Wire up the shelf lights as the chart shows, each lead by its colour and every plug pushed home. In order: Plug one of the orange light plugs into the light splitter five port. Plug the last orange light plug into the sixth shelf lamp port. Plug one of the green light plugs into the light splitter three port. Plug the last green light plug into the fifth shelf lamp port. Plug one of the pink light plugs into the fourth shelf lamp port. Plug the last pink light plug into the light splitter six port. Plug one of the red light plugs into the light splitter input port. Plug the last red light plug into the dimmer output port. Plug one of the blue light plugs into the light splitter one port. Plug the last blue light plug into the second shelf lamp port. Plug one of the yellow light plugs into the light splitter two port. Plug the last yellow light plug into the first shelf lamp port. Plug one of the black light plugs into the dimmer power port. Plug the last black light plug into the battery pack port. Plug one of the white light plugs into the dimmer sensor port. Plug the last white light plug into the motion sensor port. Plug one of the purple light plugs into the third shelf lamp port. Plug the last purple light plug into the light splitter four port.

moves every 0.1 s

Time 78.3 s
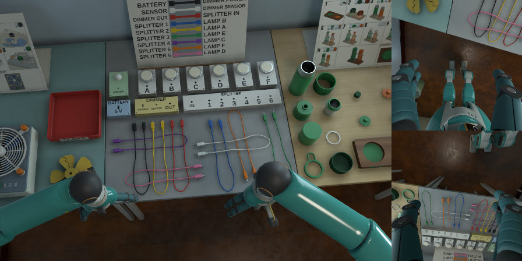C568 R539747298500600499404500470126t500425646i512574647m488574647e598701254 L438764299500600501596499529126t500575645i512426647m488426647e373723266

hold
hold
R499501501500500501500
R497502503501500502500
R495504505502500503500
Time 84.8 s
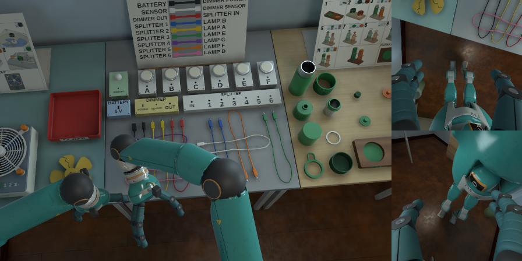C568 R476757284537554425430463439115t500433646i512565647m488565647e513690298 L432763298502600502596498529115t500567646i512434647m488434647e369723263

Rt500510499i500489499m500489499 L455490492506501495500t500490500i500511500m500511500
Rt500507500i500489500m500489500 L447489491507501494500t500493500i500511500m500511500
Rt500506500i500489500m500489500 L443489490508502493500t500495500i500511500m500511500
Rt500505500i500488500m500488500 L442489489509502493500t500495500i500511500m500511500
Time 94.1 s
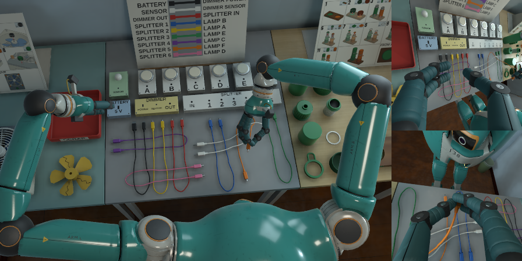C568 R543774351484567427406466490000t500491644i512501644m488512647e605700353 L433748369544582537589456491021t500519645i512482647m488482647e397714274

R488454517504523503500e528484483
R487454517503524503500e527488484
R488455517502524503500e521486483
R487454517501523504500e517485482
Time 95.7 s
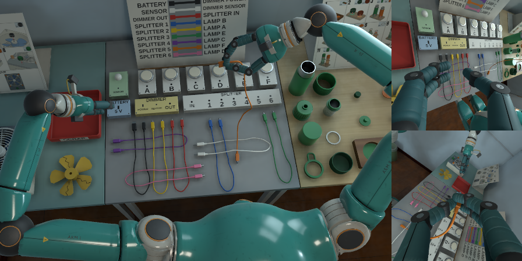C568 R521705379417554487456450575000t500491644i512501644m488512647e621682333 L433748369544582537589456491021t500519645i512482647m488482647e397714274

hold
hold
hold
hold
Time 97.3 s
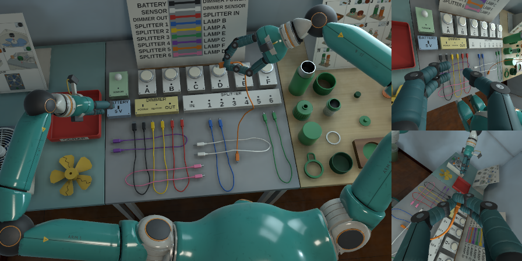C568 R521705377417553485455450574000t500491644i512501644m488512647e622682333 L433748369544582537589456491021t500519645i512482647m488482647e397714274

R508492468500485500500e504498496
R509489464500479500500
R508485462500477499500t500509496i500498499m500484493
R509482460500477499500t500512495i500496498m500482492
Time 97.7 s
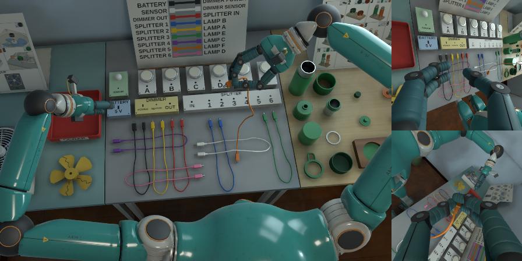C568 R525701363422553466439450561000t500491644i512501644m488512647e623681332 L433748369544582537589456491021t500519645i512482647m488482647e397714274

R510479456500480500500t500514493i500494497m500480491
R510475455499485500500t500516492i500493496m500479490e505499496
R507466469499492500500t500512495i500496498m500482492
R503457489t500506497i500501500m500486494
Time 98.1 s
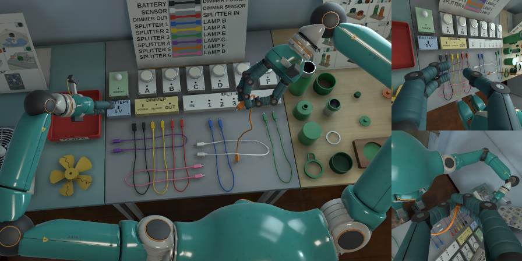C568 R529690345434553448425450544000t500492644i512499643m488512647e623680330 L433748369544582537589456491021t500519645i512482647m488482647e397714274

R500455499500499500500
R499460500t500507497m500485494
R501476497i500499499
R504491493t500507497i500499500m500486494
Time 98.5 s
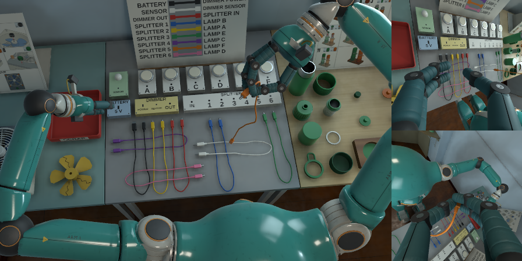C568 R529673343434554447425450542000t500491645i512500643m488512647e616676329 L433748369544582537589456491021t500519645i512482647m488482647e397714274

R506499492
R506500492
R505500492
R505500492
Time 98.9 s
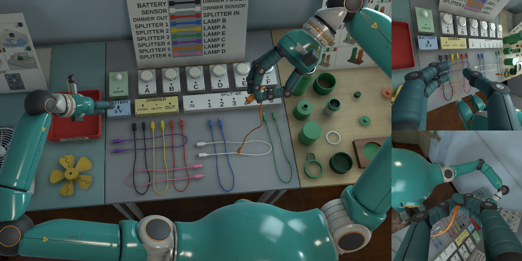C568 R532672339434553447425450543000t500491645i512500643m488512647e620676327 L433748369544582537589456491021t500519645i512482647m488482647e397714274

R506500492
R505501493
R503501496
hold
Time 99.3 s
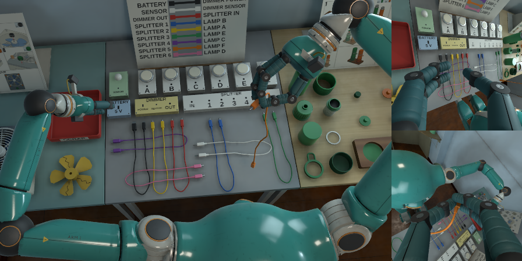C568 R534672337434553447425450543000t500491645i512500643m488512647e623676326 L433748369544582537589456491021t500519645i512482647m488482647e397714274

R500500500
hold
hold
hold
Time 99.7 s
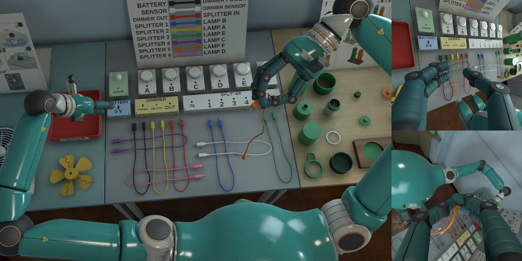C568 R534672337434553447425450543000t500491645i512500643m488512647e623676326 L433748369544582537589456491021t500519645i512482647m488482647e397714274

hold
hold
hold
hold
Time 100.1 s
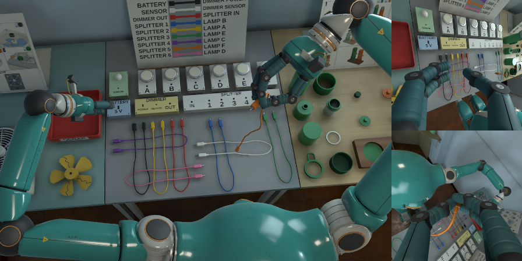C568 R534672337434553447425450543000t500491645i512500643m488512647e623676326 L433748369544582537589456491021t500519645i512482647m488482647e397714274

hold
hold
hold
hold
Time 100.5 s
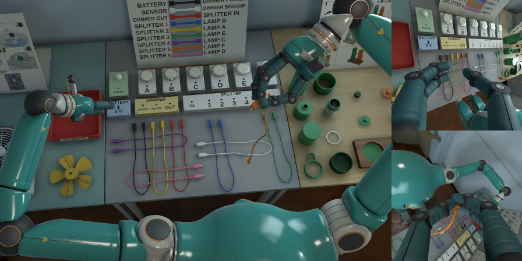C568 R534672337434553447425450543000t500491645i512500643m488512647e623676326 L433748369544582537589456491021t500519645i512482647m488482647e397714274

hold
hold
hold
hold
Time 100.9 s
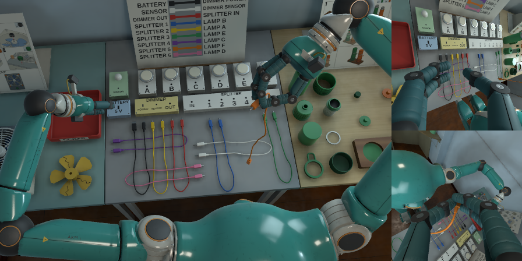C568 R534672337434553447425450543000t500491645i512500643m488512647e623676326 L433748369544582537589456491021t500519645i512482647m488482647e397714274

hold
hold
hold
hold
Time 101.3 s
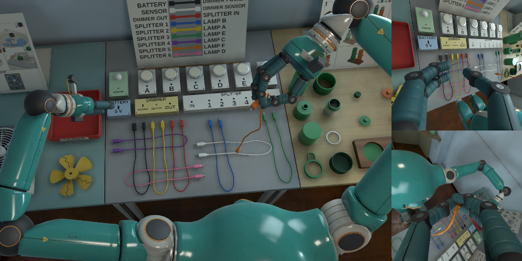C568 R534672337434553447425450543000t500491645i512500643m488512647e623676326 L433748369544582537589456491021t500519645i512482647m488482647e397714274

hold
hold
hold
hold
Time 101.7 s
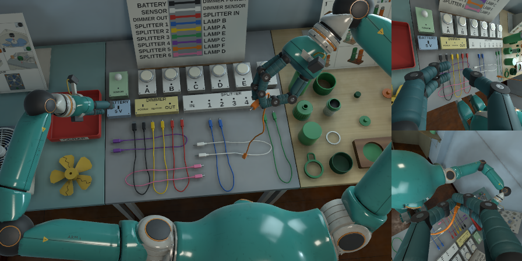C568 R534672337434553447425450543000t500491645i512500643m488512647e623676326 L433748369544582537589456491021t500519645i512482647m488482647e397714274

hold
hold
hold
hold
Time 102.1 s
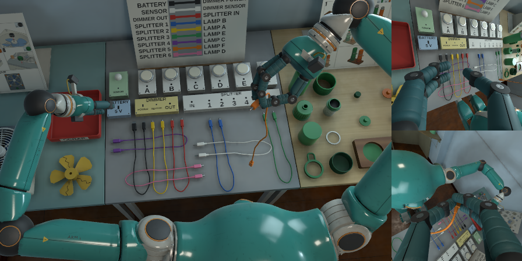C568 R534672337434553447425450543000t500491645i512500643m488512647e623676326 L433748369544582537589456491021t500519645i512482647m488482647e397714274

hold
hold
hold
hold
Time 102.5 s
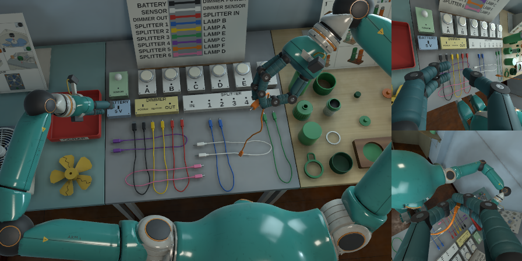C568 R534672337434553447425450543000t500491645i512500643m488512647e623676326 L433748369544582537589456491021t500519645i512482647m488482647e397714274

hold
hold
hold
hold
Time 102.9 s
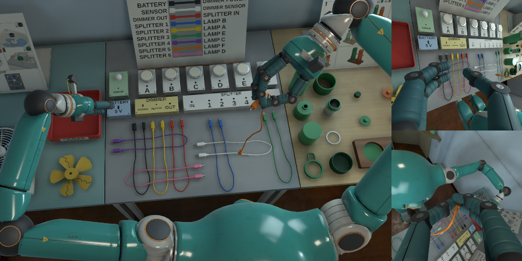C568 R534672337434553447425450543000t500491645i512500643m488512647e623676326 L433748369544582537589456491021t500519645i512482647m488482647e397714274

hold
hold
hold
hold
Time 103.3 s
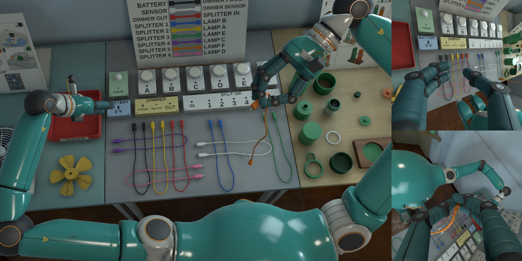C568 R534672337434553447425450543000t500491645i512500643m488512647e623676326 L433748369544582537589456491021t500519645i512482647m488482647e397714274

hold
hold
hold
hold
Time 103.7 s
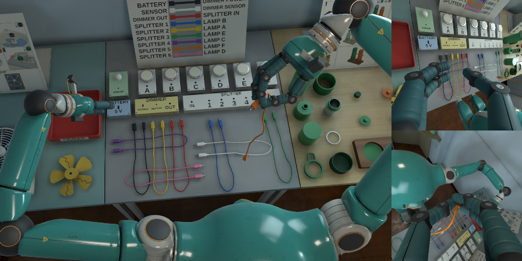C568 R534672337434553447425450543000t500491645i512500643m488512647e623676326 L433748369544582537589456491021t500519645i512482647m488482647e397714274

hold
hold
hold
hold
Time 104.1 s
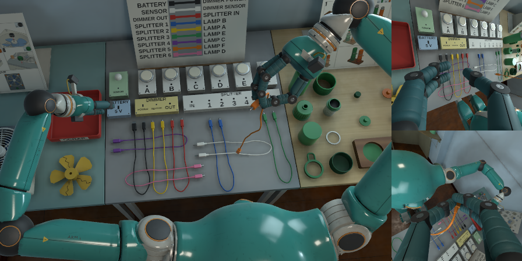C568 R534672337434553447425450543000t500491645i512500643m488512647e623676326 L433748369544582537589456491021t500519645i512482647m488482647e397714274

hold
hold
hold
hold
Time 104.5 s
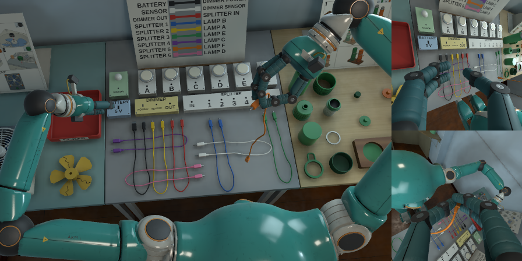C568 R534672337434553447425450543000t500491645i512500643m488512647e623676326 L433748369544582537589456491021t500519645i512482647m488482647e397714274

hold
hold
hold
hold
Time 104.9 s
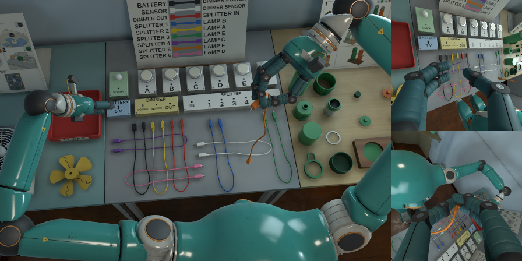C568 R534672337434553447425450543000t500491645i512500643m488512647e623676326 L433748369544582537589456491021t500519645i512482647m488482647e397714274

hold
hold
hold
hold
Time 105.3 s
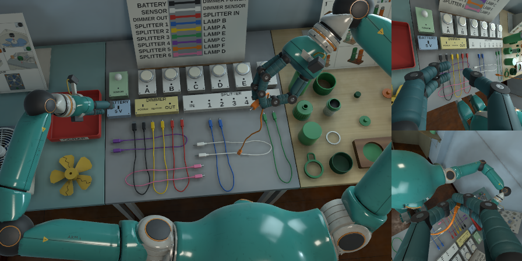C568 R534672337434553447425450543000t500491645i512500643m488512647e623676326 L433748369544582537589456491021t500519645i512482647m488482647e397714274

hold
hold
hold
hold
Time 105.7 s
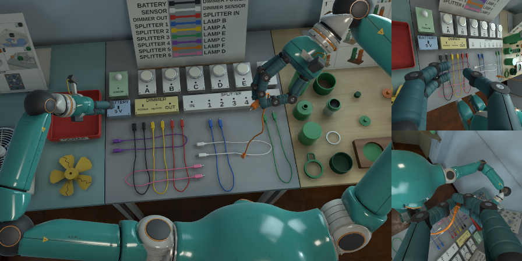C568 R534672337434553447425450543000t500491645i512500643m488512647e623676326 L433748369544582537589456491021t500519645i512482647m488482647e397714274

hold
hold
hold
Rt500506498m500485493
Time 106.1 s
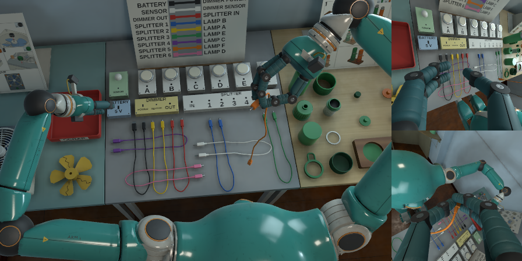C568 R534672337434553447425450543000t500491645i512500643m488512647e623676326 L433748369544582537589456491021t500519645i512482647m488482647e397714274

hold
hold
hold
hold
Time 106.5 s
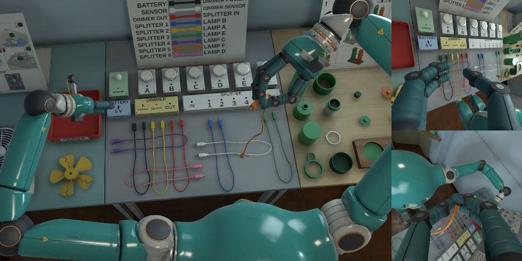C568 R534672337434553447425450543000t500490645i512500643m488511647e623676326 L433748369544582537589456491021t500519645i512482647m488482647e397714274

hold
hold
hold
hold
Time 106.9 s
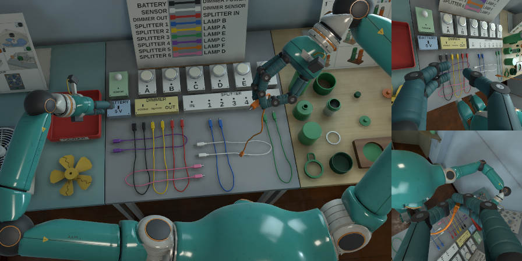C568 R534672337434553447425450543000t500490645i512500643m488511646e623676326 L433748369544582537589456491021t500519645i512482647m488482647e397714274

hold
Rt500508497m500487494
hold
hold
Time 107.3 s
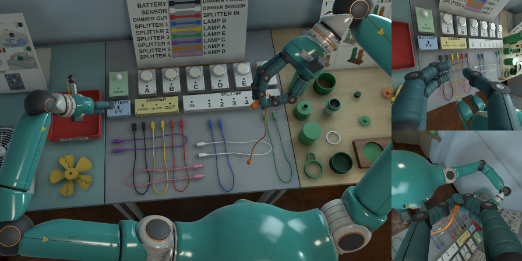C568 R534672337434553447425450543000t500490645i512500643m488511647e623676326 L433748369544582537589456491021t500519645i512482647m488482647e397714274

hold
hold
hold
hold
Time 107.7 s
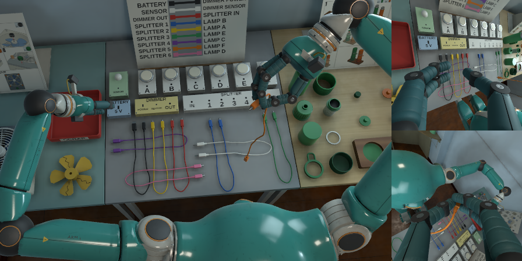C568 R534672337434553447425450543000t500490645i512500643m488511647e623676326 L433748369544582537589456491021t500519645i512482647m488482647e397714274

hold
hold
hold
hold
